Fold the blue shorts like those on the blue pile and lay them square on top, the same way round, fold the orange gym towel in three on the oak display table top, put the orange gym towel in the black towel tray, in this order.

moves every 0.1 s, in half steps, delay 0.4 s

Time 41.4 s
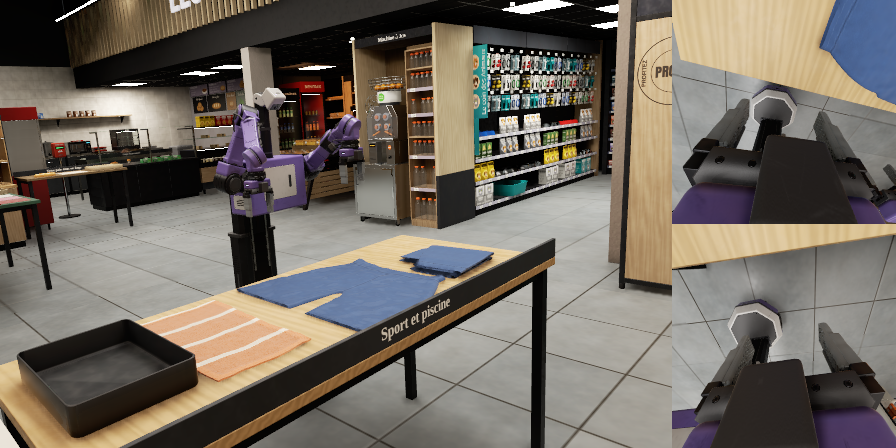C512 R422588741500600500433500426094e406495814 L514567768500600500433500426094e495529848

hold
B500500497
B500500488
B500500475
R497500500 L496500498 B500500462
B500500450
R494500499 B500500440
B500500432
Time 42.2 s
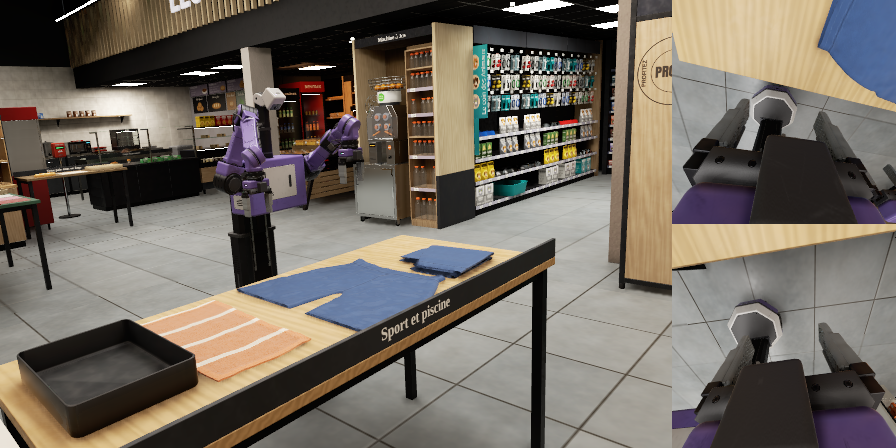C512 R420588740500600500431500427094e406495814 L512567766500600500431500427094e494529847

L499498498 B500500427
B500500422
L497500500 B500500419
L497500500 B500500418
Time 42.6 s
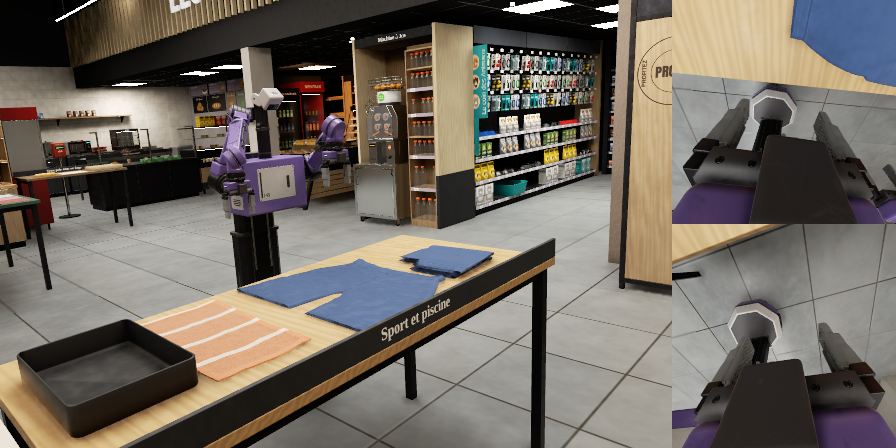C512 R400588740500600500421500438094e398495815 L495567752500600500421500438094e490529836

R498500501 B500500420
B500500423
B500500429
B500500436
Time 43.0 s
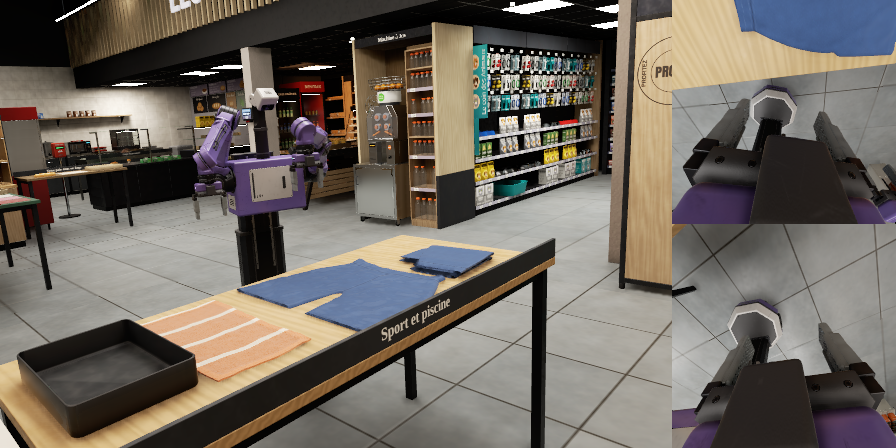C512 R371588745500600500410500457094e386495818 L466567735500600500409500457094e480530818

L503500500 B500500446
B500500457
R504500499 B500500469
L506498501 B500500481
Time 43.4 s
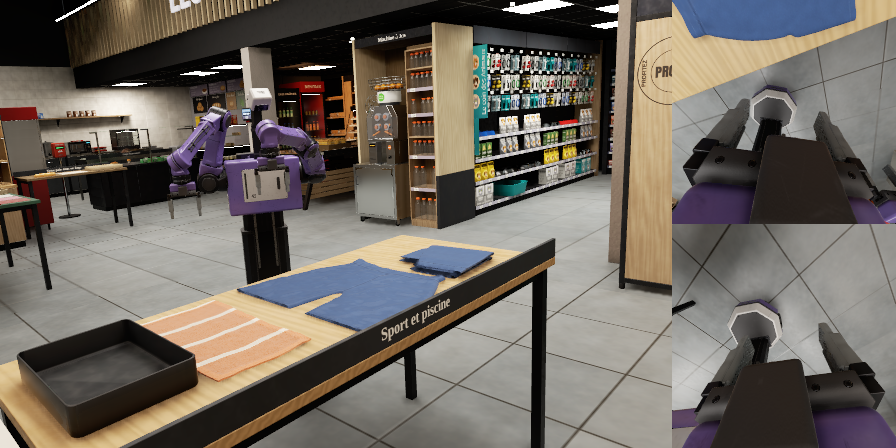C512 R345588756500600500402500478094e375495824 L435567726500600500402500478094e467530804

B501500492
R503498497 L506498501 B508500499
B521500501
B535500501
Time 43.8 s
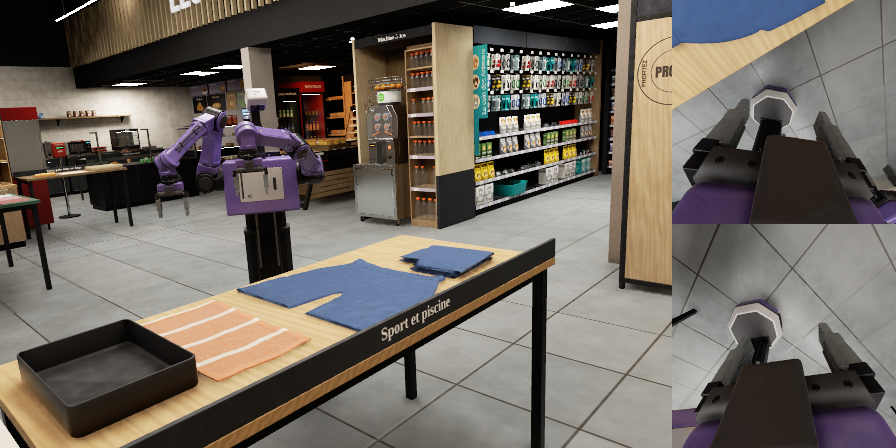C512 R332588764500600500401500489094e369495829 L419567724500600500401500489094e458530797

L501508489 B546500501
B555500500
B562500500
B566500500
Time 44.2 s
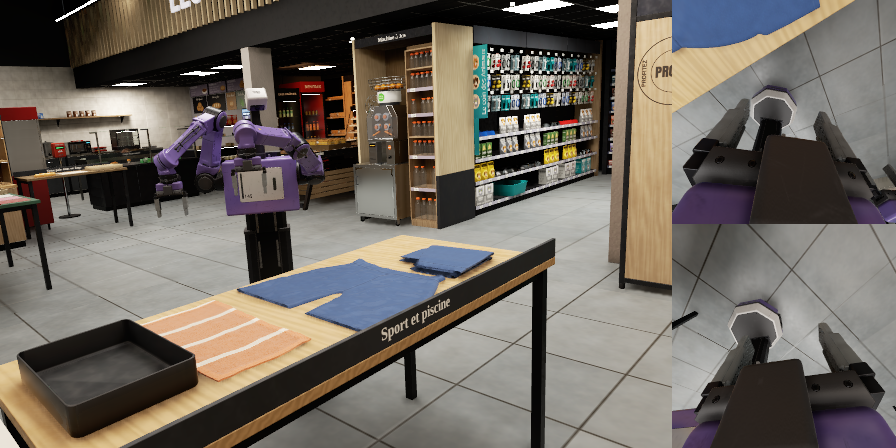C512 R332588761500600499401500490094e369495826 L419565720500600499401500490094e458529792

B567500500
B565500500
B560500500
R500500503 B552500500
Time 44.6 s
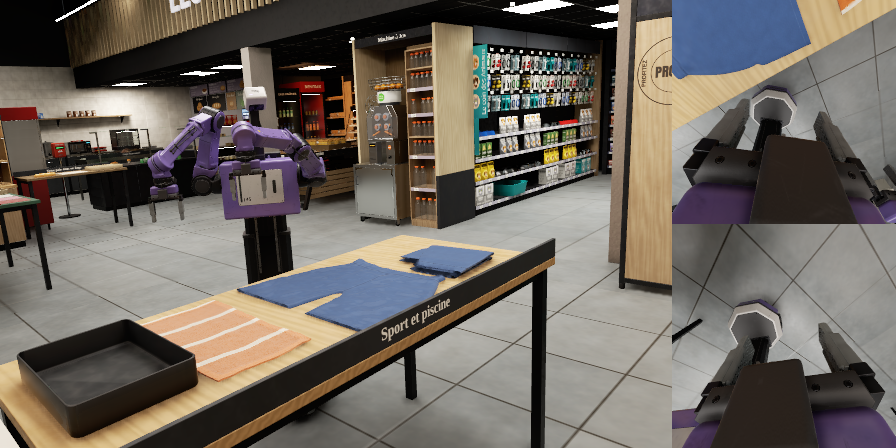C512 R335588736500600500401500490094e372495804 L421567695500600500401500490094e460529771

B541500500
B529500500
B516500500
B505500503
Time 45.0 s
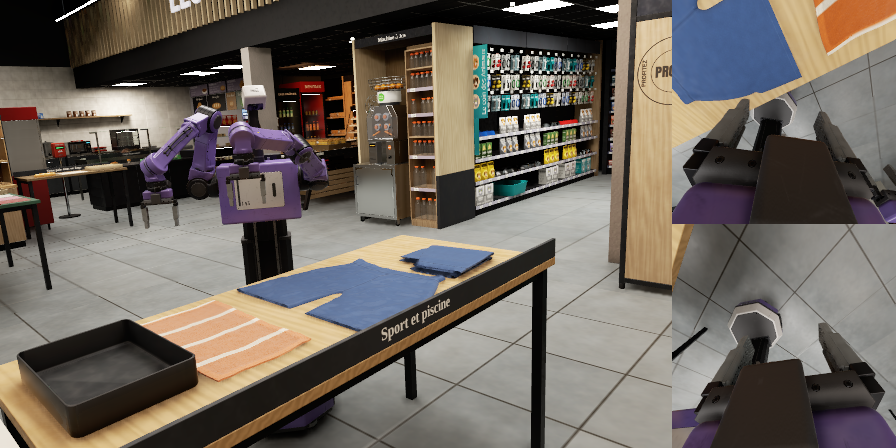C512 R337589709500600500401500490094e374495778 L424567669500600500401500490094e463529744

B500500512
B499500525
R503498500 B500500539
R506500495 L507502497 B500500550
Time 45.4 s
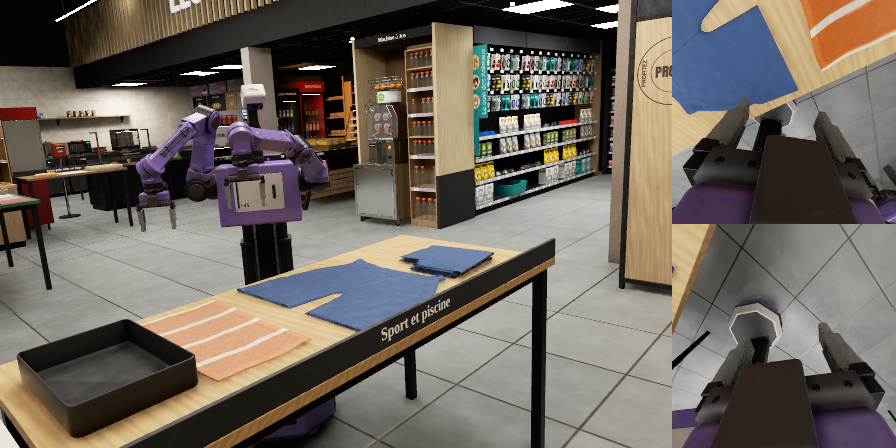C512 R339589699500600500401500490094e376495765 L425567658500600500401500490094e464529731

B500500560
B500500569
R501498502 B500500575
B500500579
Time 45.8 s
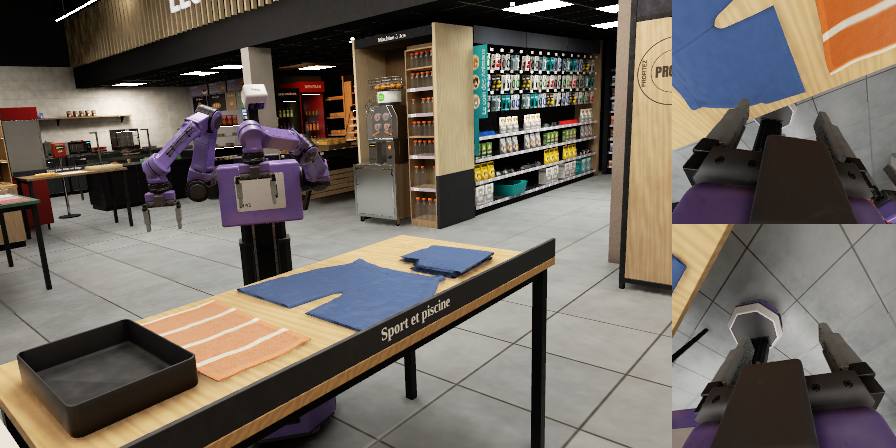C512 R347588694500600500402500482094e378495762 L436567661500600500402500482094e469529735

L503500500 B500500581
B500500580
R501500502 B500500577
B500500572
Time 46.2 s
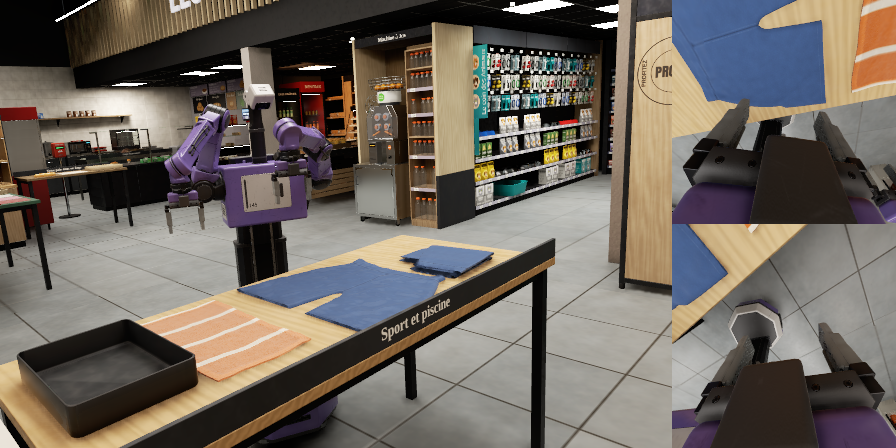C512 R371588683500600500407500463094e387495756 L465567668500600500407500463094e482529746

B500500565
L497500500 B500500555
R497500500 B500500544
L496500498 B500500532
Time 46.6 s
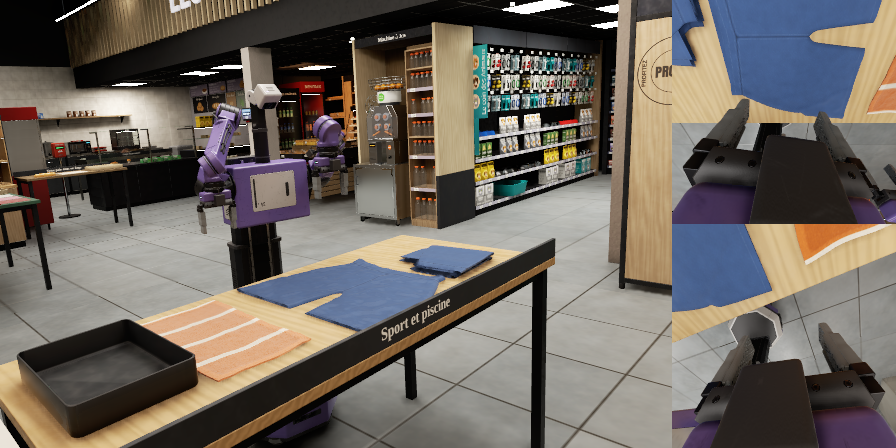C512 R400588676500600500418500443094e399495751 L496567683500600500418500443094e494529763

L496500498 B500500519
R496500498
R496500498 L496500498
hold
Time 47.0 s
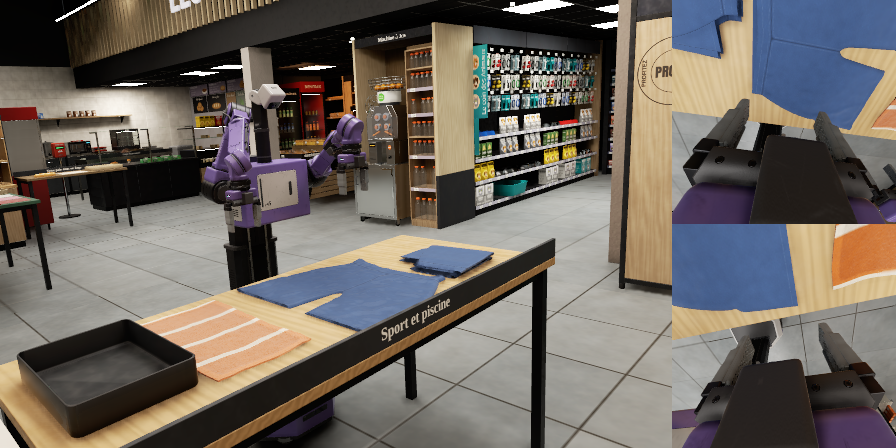C512 R420588675500600500428500431094e408495749 L513567696500600500427500431094e499529777

L499500498
hold
hold
hold
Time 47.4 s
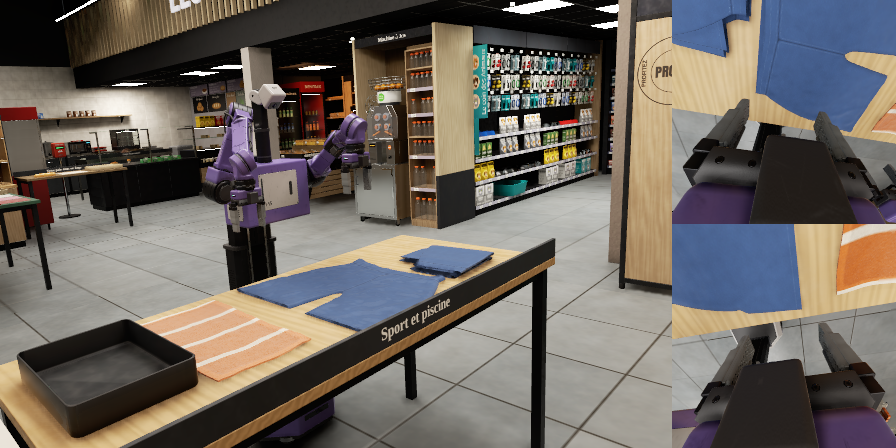C512 R422588675500600500429500430094e410495749 L515567698500600500429500430094e500529779

hold
R498504501 L498504504
R498508501500500500495 L499510511500500500495
R497516503 L498520520
R495524504500500500495 L495530529500500500494
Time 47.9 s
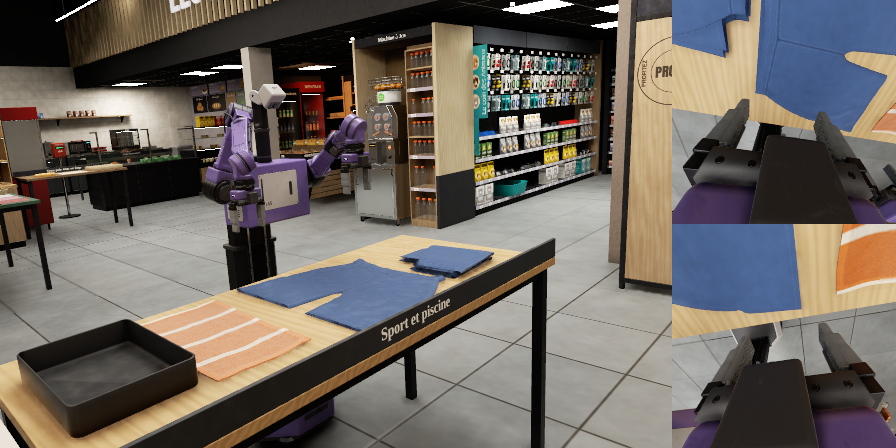C512 R422588675500600500429500430094e410495749 L515567698500600500429500430094e500529779

R495532507 L492542537
R494540505500500500494 L489552544500500500494
R494546505 L489562550
R494550505500500500494 L488568553500500500494
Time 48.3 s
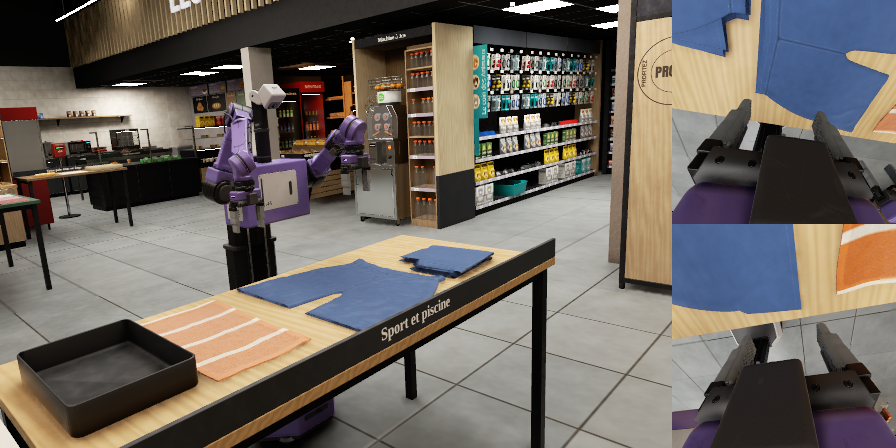C512 R422589675500600500429500430089e410495749 L515568699500600500429500430089e502527781

R494554505 L488574553e542488549
R494554505500500500494 L490576552501500502494
R492556506 L490576549
R494554505500500500493 L491576543501500502493
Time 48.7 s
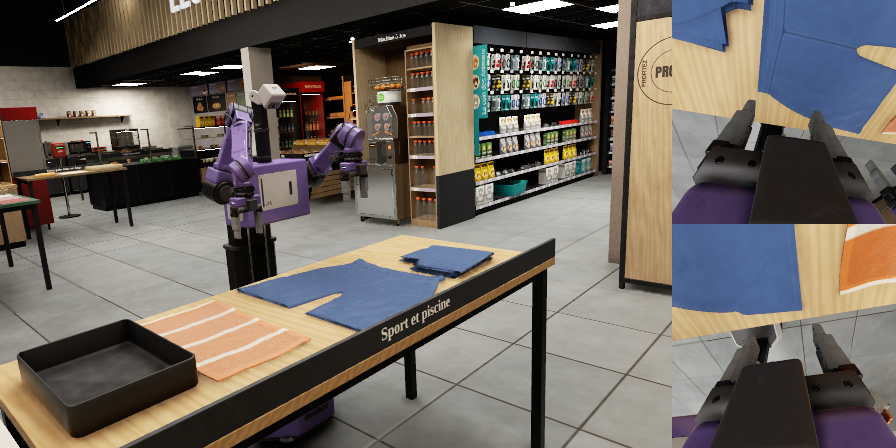C512 R421595676500600500429500430078e411496746 L513576706500600500429500430078e508522789

R494554505 L491578540500500500500
R497554505500500500494e513512469 L492580537500500500494
R497556505e515514468 L492580535
R498554504e515514465 L494580531
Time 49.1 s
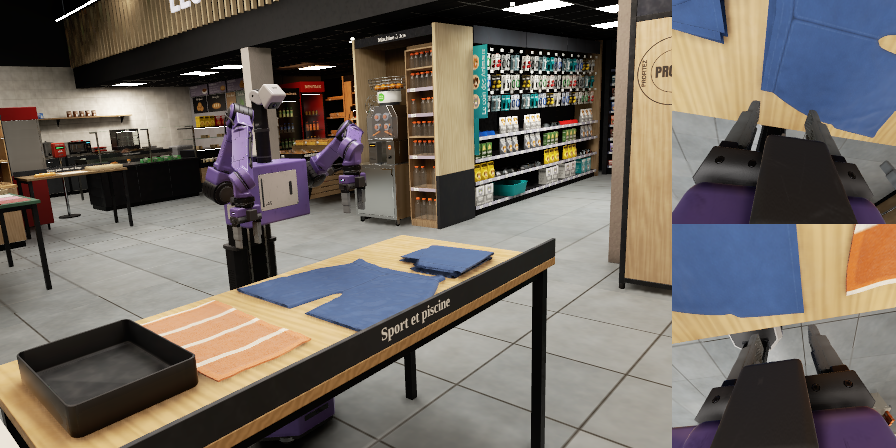C512 R420604677500600500429500430066e412497742 L512588714500600500429500430066e514520797

R497556503e512514460 L494580528e521522504
R497554503e509516460 L496582524e519524498
R496556501e507518458 L495584522e518528493
R498554501e507518458 L497582518e514528489
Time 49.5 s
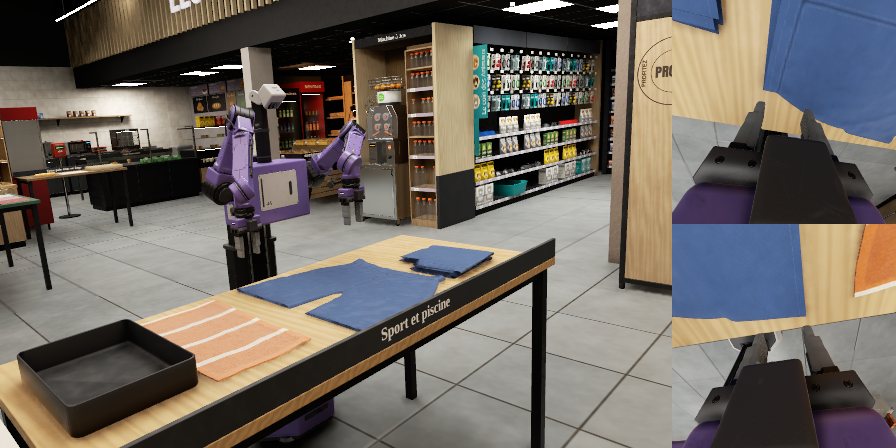C512 R419613678500600501429500430053e414498737 L510600720500600500429500430053e517521800

R498552501e506518457 L497580515e512528486
R500548500e506518459 L499576511e509528485
R498544501e504518463 L498568510e507528484
R498536501 L497558505
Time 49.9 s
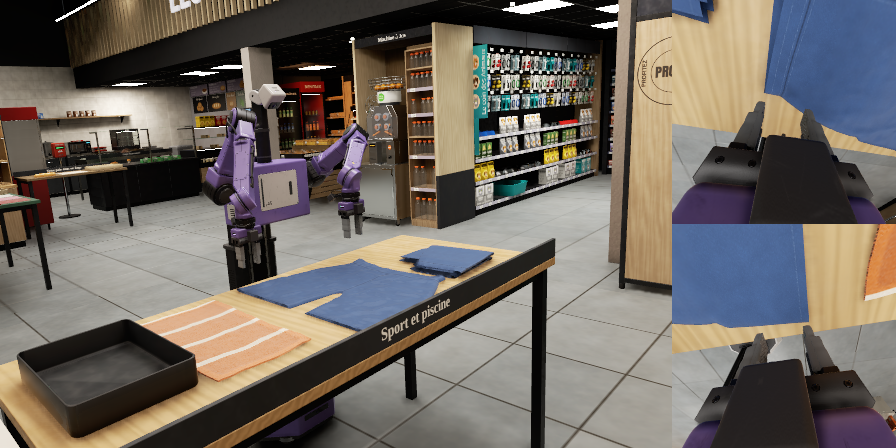C512 R419621678500600501429500430053e416501730 L509613724500600500429500429053e520524800

R498528501 L498544504
R500518500 L500532503
hold
L500508500
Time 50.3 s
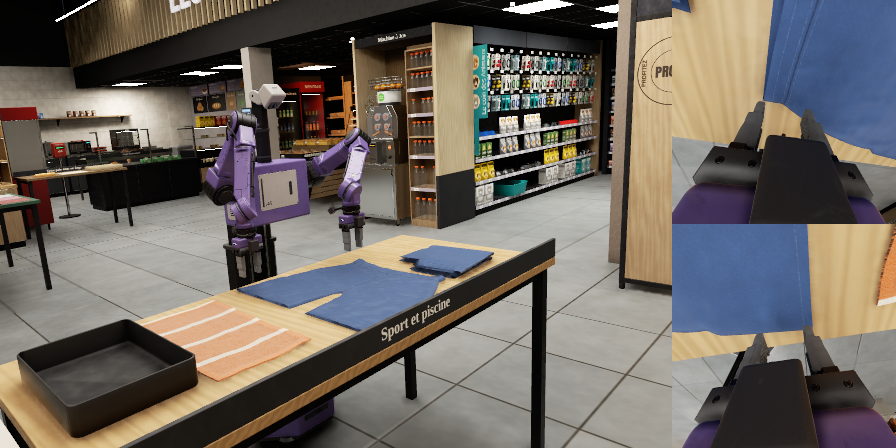C512 R418630678500600501429500430053e417504723 L509626726500600500429500429053e522529798

R501502502
hold
hold
R500500500
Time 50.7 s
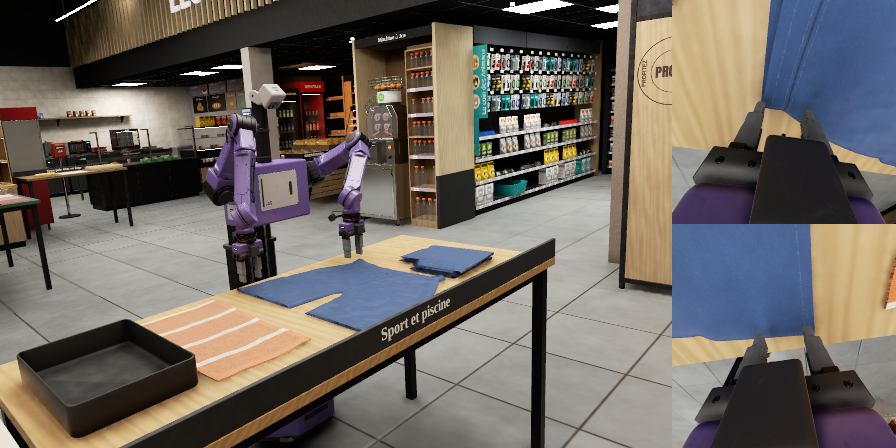C512 R418633678500600501429500430053e417506720 L509632726500600500429500429053e522532796

R500502500 L498502501
R498506501 L497508500
R498510501 L494514499
R498514501 L492520496
R498516501499498498500 L492522496
R498514501 L493522495
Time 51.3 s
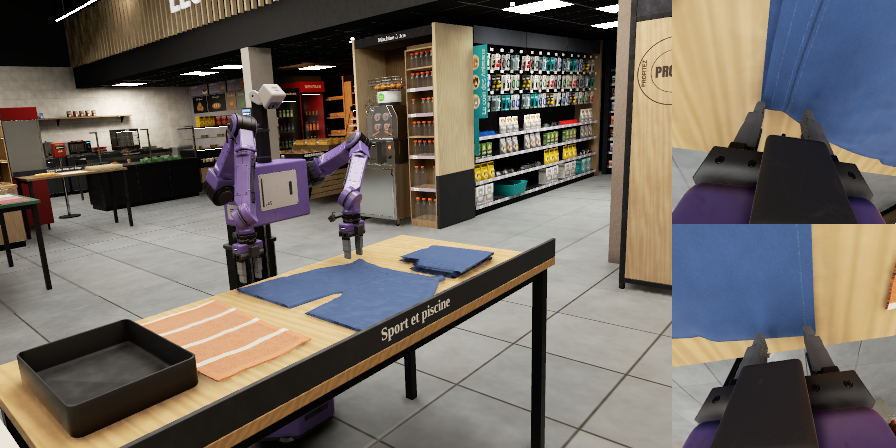C512 R419634678500600500429500430053e417506720 L509632726500600500429500430053e522532796

R498512501 L495516497
hold
hold
hold
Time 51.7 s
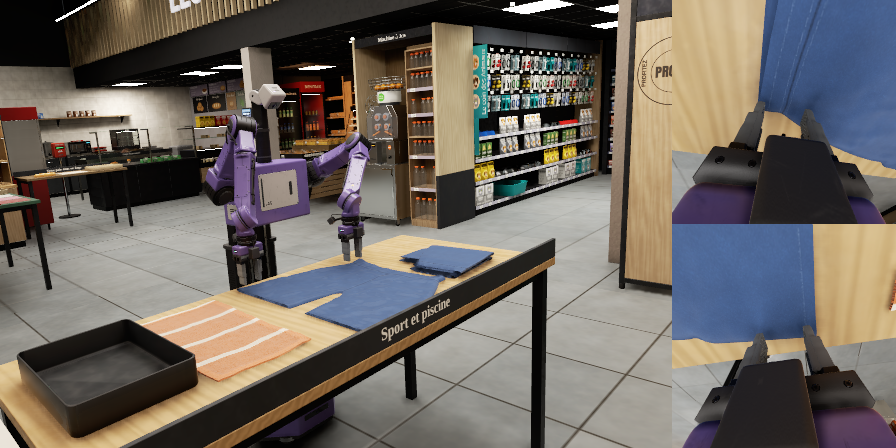C512 R418636678500600500429500429053e417507718 L508635726500600500429500429053e522533794

hold
L500502500
R500502500 L500504500
R500504500 L500506500
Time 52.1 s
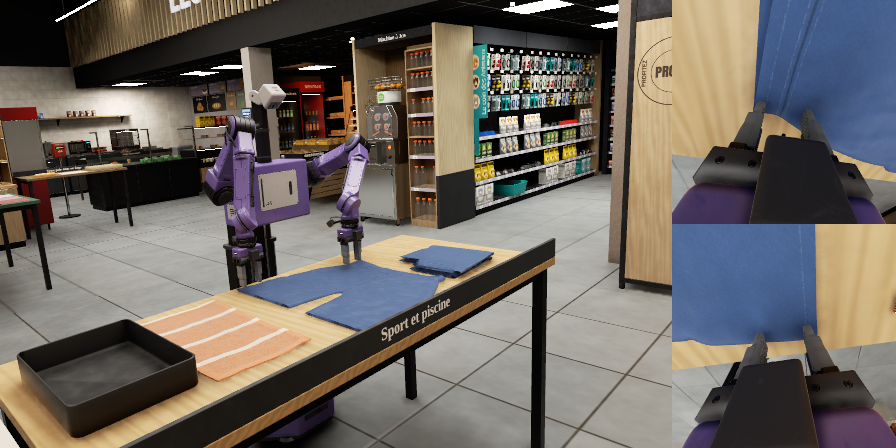C512 R418637678501600500430500429053e416507717 L507637725500600500429500430053e521534793

R500506500 L500506500
R500506500 L500506500
R500506500 L500506500
L500506500
hold
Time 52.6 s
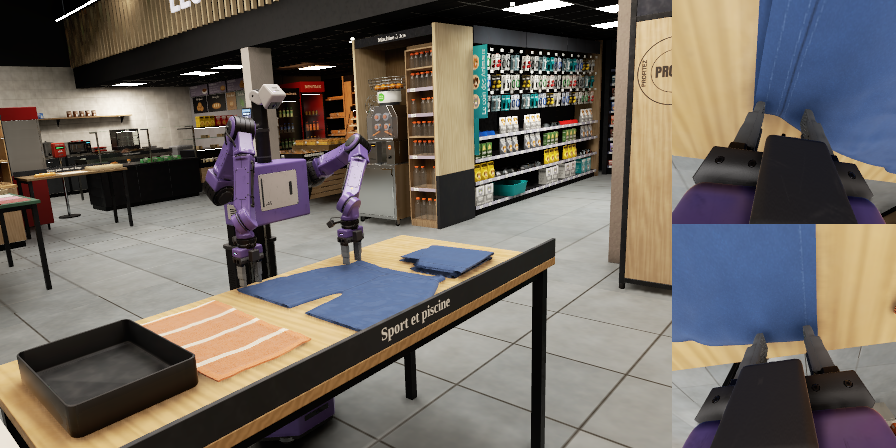C512 R418638678501600500430500429053e416508716 L507637725500600500429500430053e521534793

hold
hold
hold
R498502501 L500502500
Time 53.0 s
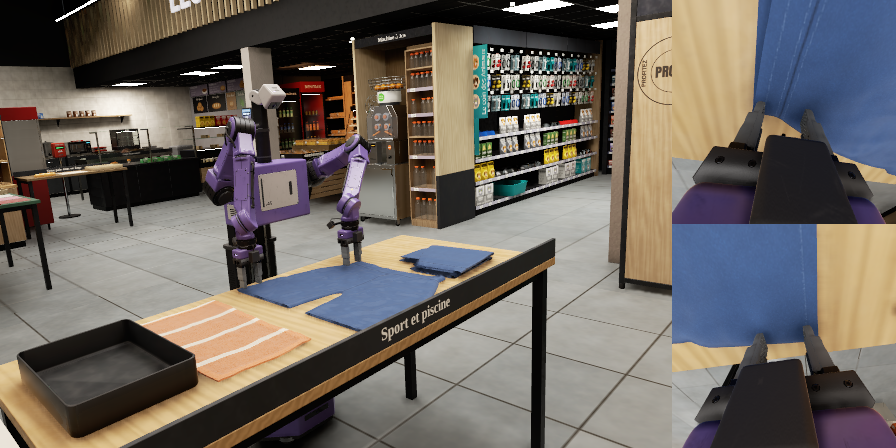C512 R418638678501600500430500429053e416508715 L507638725500600500429500429053e521535792

R498504501 L500504500
R500506500 L500506500
R500506500 L500506500
R500506500 L500506500
R500506500 L500508500
R500506500500500500497 L498508501500500500497
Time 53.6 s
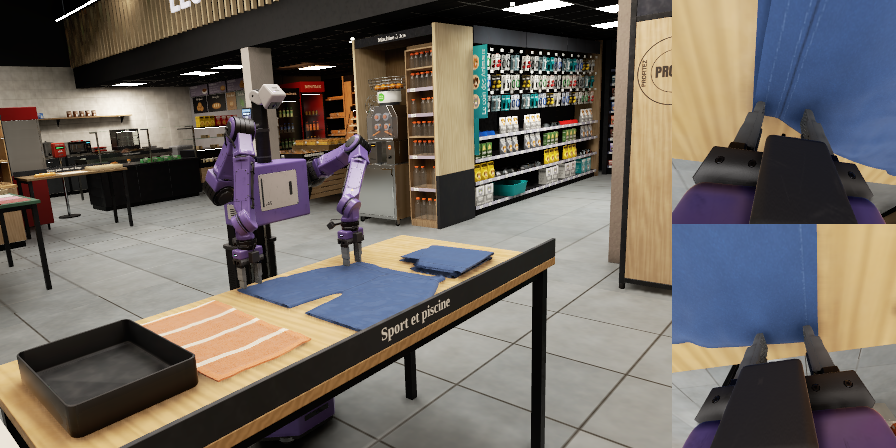C512 R418639678501600500430500429053e416508715 L507639725500600500429500429053e521535792

R500506500 L498508501500500500496
L500508500
R500504500 L500508500500500500503
R500506500
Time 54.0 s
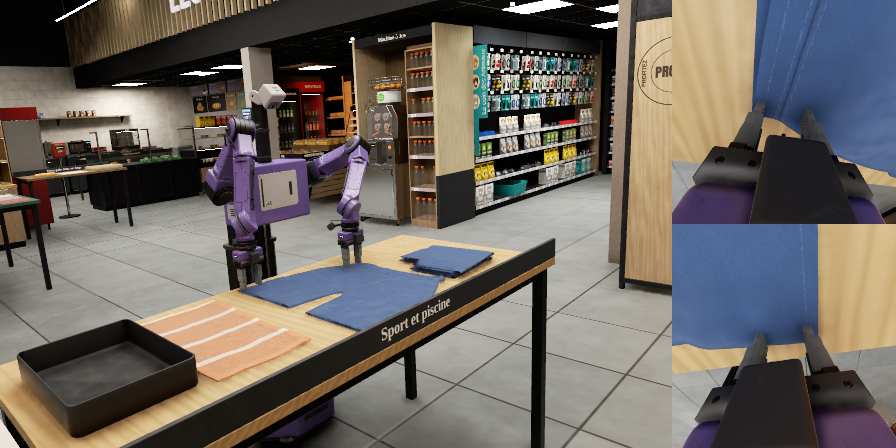C512 R418640678501600500430500429053e416509714 L507640725500600500429500429053e521536792

R500506500
R500508500
R500506500500500500503
hold
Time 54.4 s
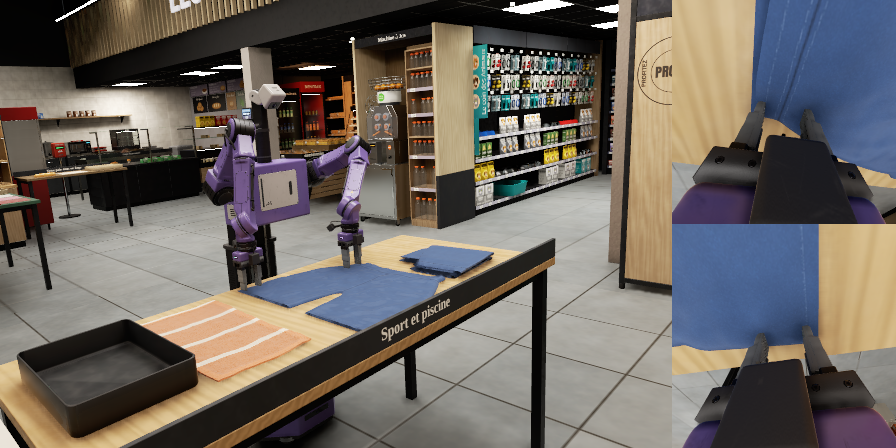C512 R418641678501600500429500429050e416509714 L507641725500600500429500429052e521536791

R500506500
hold
hold
hold
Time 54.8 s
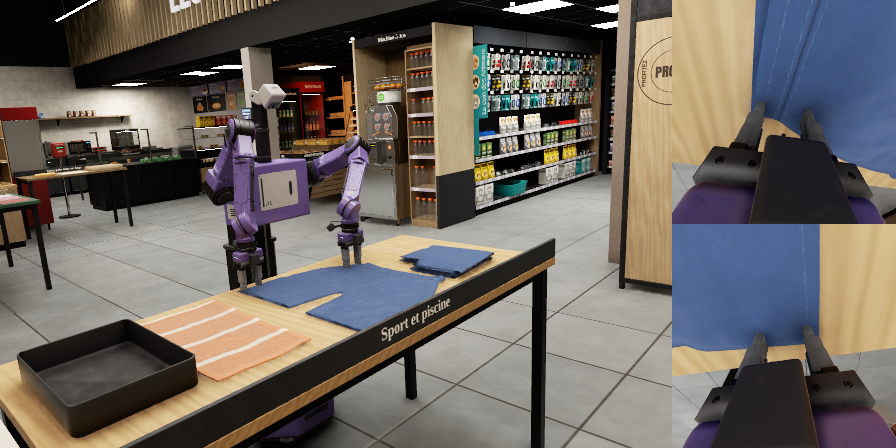C512 R418641678501600499430500429052e416510713 L507641725500600500429500430052e521536791

hold
R500506500501500502493 L500506500500500500494
R501506502 L499506498
R503506503501500502490 L497506497500500500492
R504504505 L496506495
R504506505500500500494 L495506494500500503496
R505506506 L493506495
R504506505500500500495 L493506495500500503494
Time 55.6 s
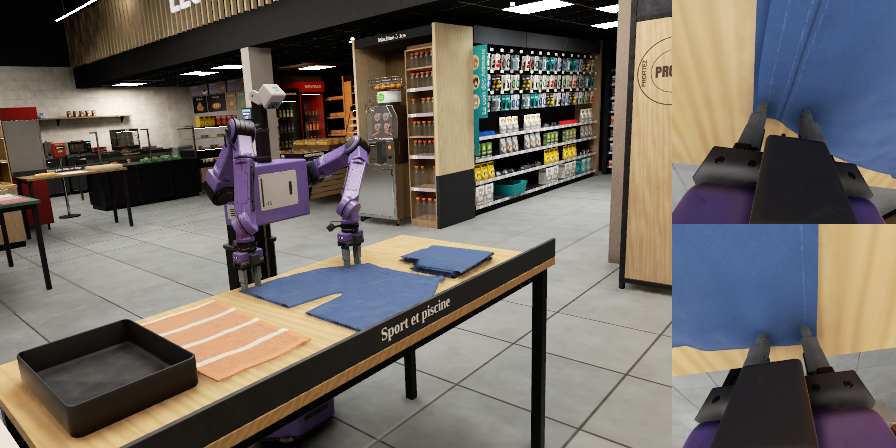C512 R418641678500600499429500429046e417510713 L507641725501600500429500430046e521536791

R505506506
R504506505503500500495 L495506494500500500494
R507506505 L495506494
R505506503503500500494 L494506492500500500494
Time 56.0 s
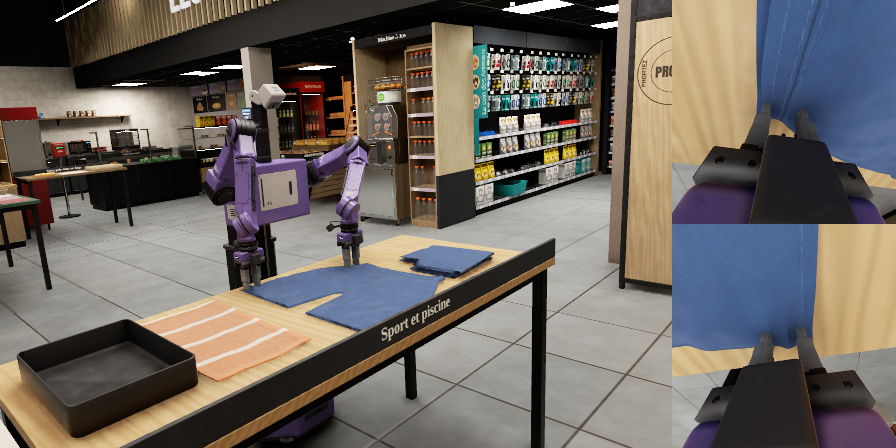C512 R419641679500600499429499429035e417510714 L506641725501600500429500430036e520536791

R507506505
R504504505500500500495 L495506494500500503495
R505506506 L495506494
R505506506500500500495 L493506495500500503494
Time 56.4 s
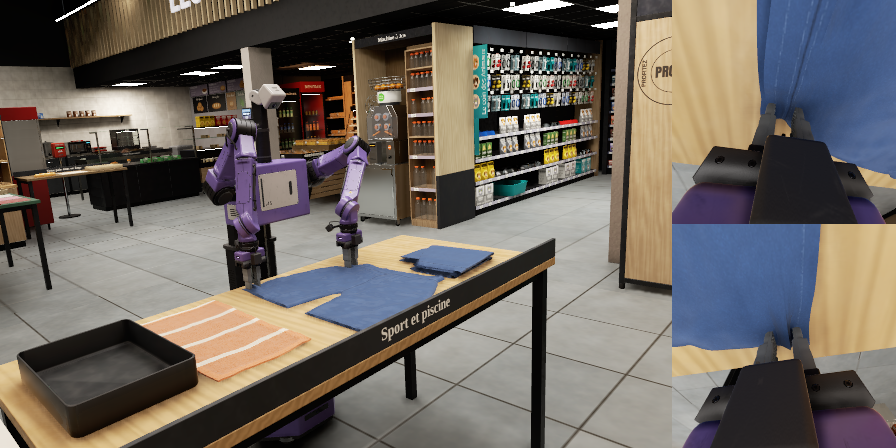C512 R419641680500600499430500429025e417509714 L506641724501600500429500430025e520536790

R507506505 L493506495
R507506505503500500494 L493506495500500500497
R507506505503500500494 L492506493
R507504505503500500495 L493506495
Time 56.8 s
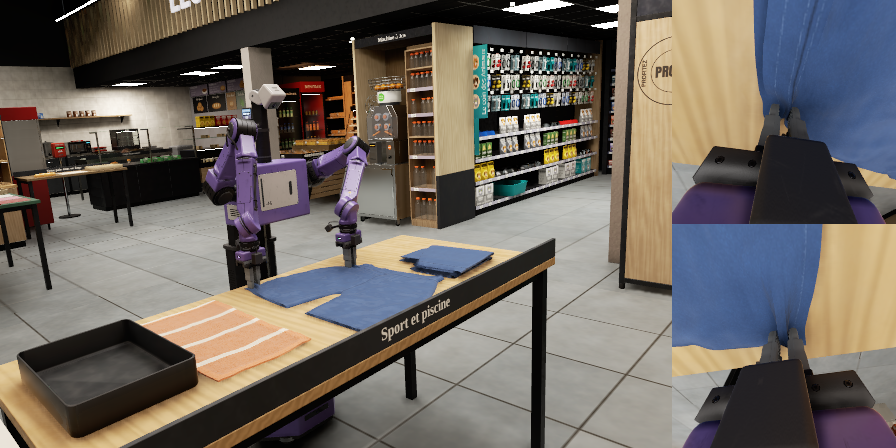C512 R420641680500600499430499429015e418509715 L505641723500600500429500430015e520536789

R505506506500500500495 L493508495
L493506495
R503504503
hold
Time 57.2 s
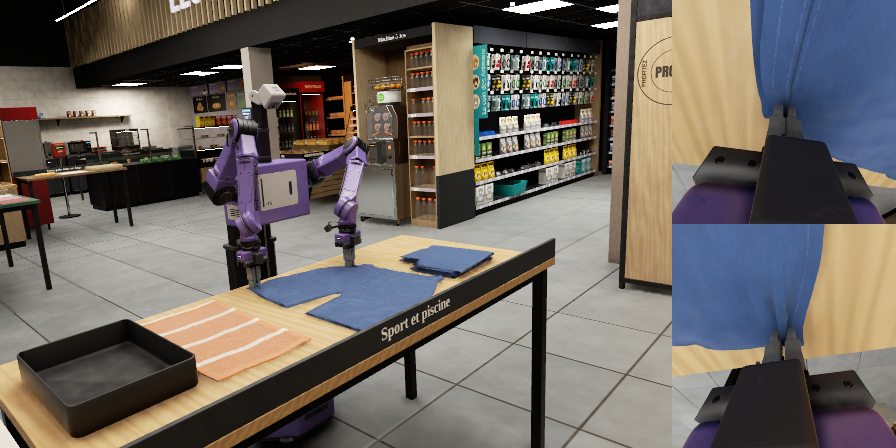C512 R421641681500600499429500429009e418509715 L504641723501600500429500430005e519536789

hold
L499506498
hold
R500506500
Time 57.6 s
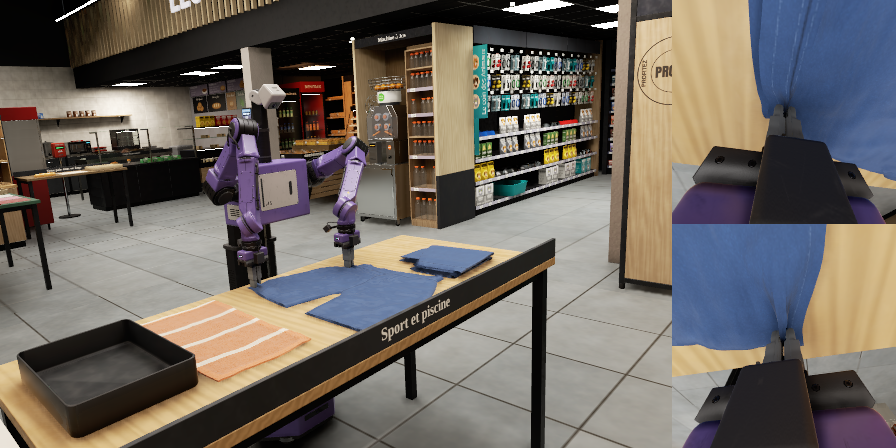C512 R421641682500600499429499429007e419509716 L504641722501600500429500430005e518537788

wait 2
R502502499
R503496497 L499502498
R505486496 L500498497
R508476494 L500494497
R510464490503502500500 L503488497
R511454488 L505482496
R515446483 L506478495500498503495
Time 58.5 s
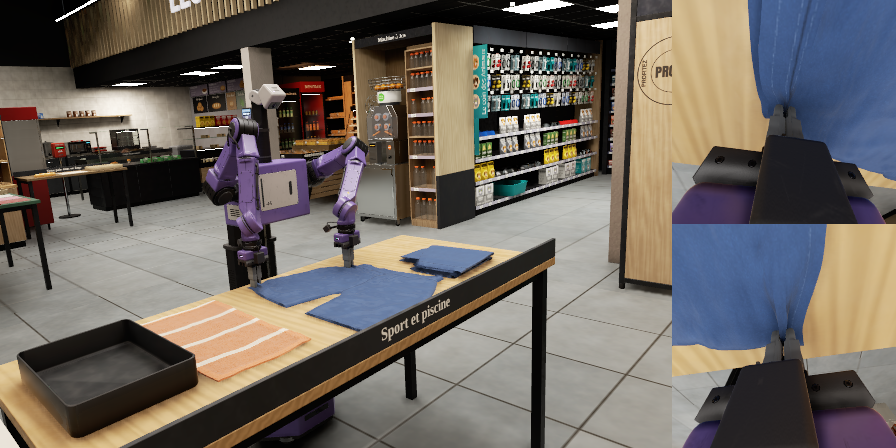C512 R422641682500600499430499429007e419509716 L504641722501600500429500430005e518537788

R518440481 L505474493
R521438478 L507472492
R522436477 L508470494
R524436476 L509470492
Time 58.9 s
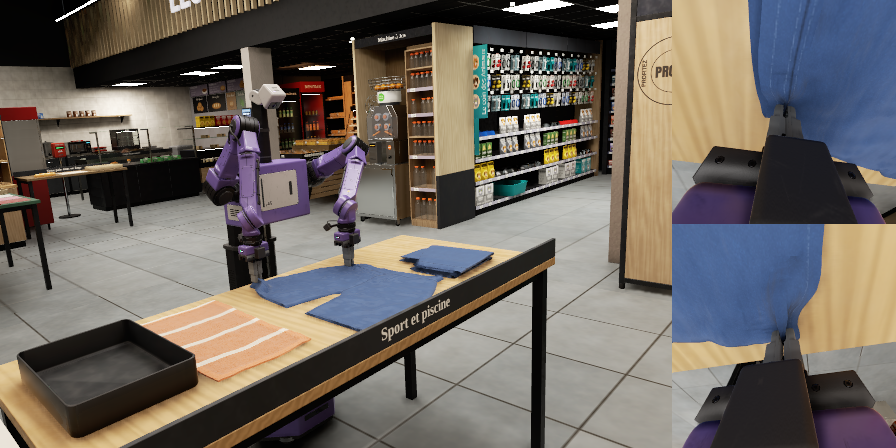C512 R423635680500600500429500430007e419507720 L504639721500600500429500430004e518536789

R526436474 L509472492
R529438472e503492526 L510472490
R529438469e505496522 L510470490
R532438467e505498516 L511468488
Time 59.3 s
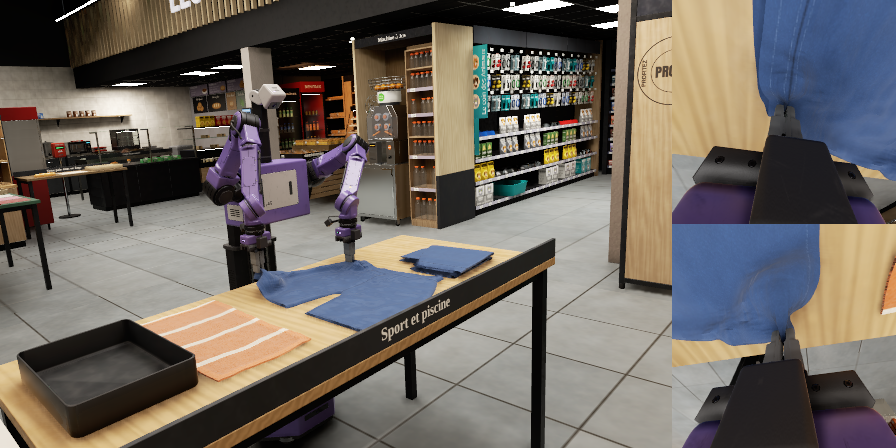C512 R426625677500600500429500430007e419504727 L505634720499600500430499429003e519534790

R534438463e503498510 L511468488
R538436462e501500504 L511470488
R540436460e502502499 L513470487
R540438458e502504493 L514470486
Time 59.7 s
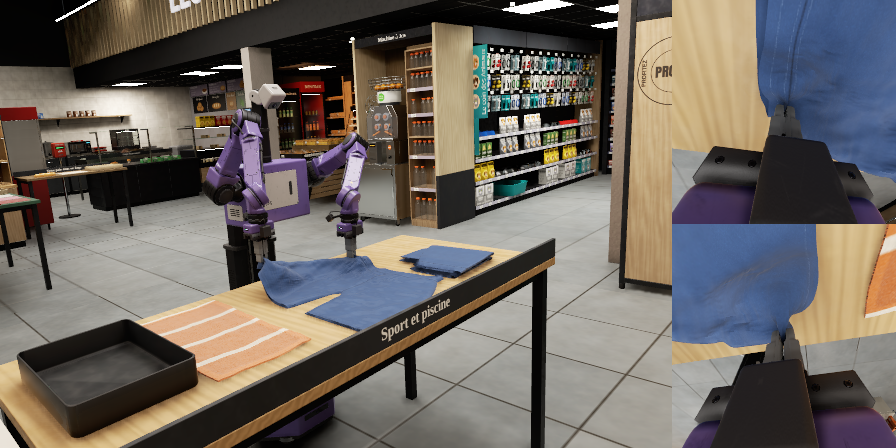C512 R431615672500600500429500430007e419502731 L507630719499600500430499429003e519533791

R542438456e503506488 L514468486
R545440454e503508482 L516468485
R547440453e505510478 L516468485
R545444454e506512475 L516468485
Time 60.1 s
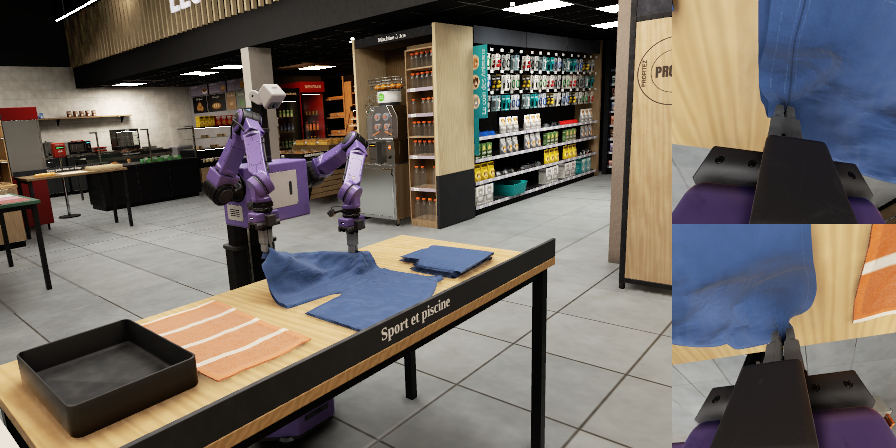C512 R437605666500600500429500430007e419502733 L509625717499600500430499429003e518532791

R543448455e506512472 L516470485
R537456460e504512473 L514474486
R532462467e503512475 L511480488
R524472476e502510480 L508486491
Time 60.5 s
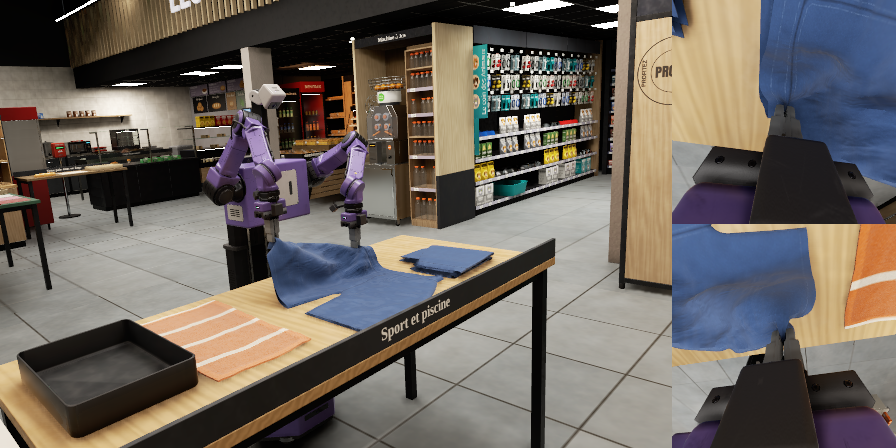C512 R444595659500600501429500430007e420503731 L511620714499600500430499429003e518531791

R519478482e502508486 L506490495
Re502504490 L503492497
hold
hold
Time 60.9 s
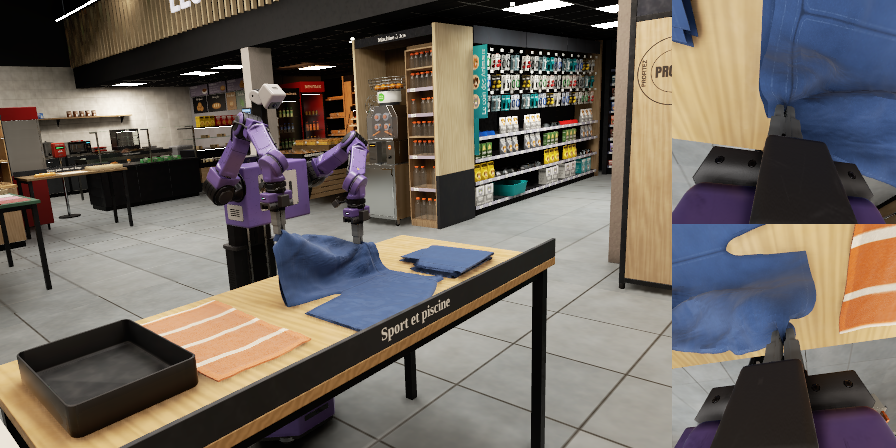C512 R450588653500600501429500430007e421505726 L513616712499600500430499429003e518531791

hold
hold
hold
hold
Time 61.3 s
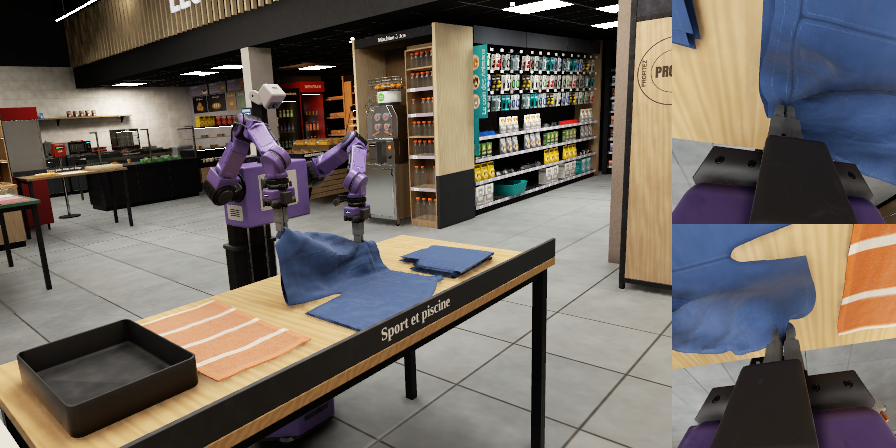C512 R452586651500600501429500430007e421506725 L514615712499600500430499429003e517531791

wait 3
B506500500
B517500500
B531500500
B544500500
R507506492 B554500499
B561500499
B565500499
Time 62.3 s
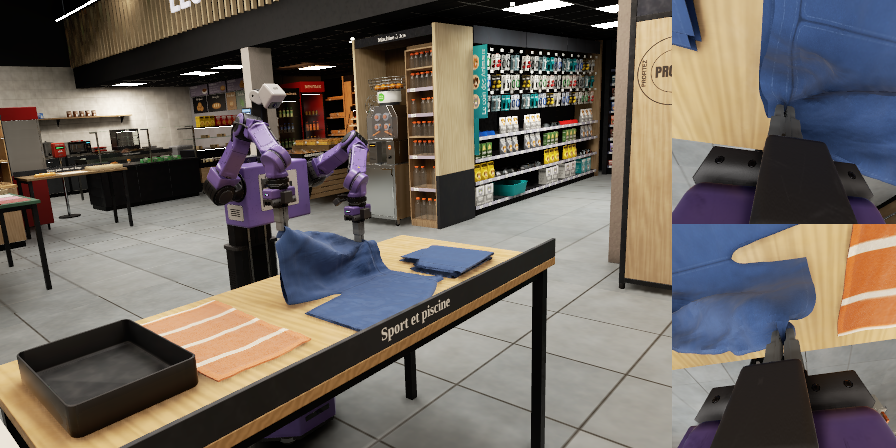C512 R453586650500600500429500430007e423506723 L515614710500600499430499429003e519531789

B567500500
B565500500
B560500499
B552500499
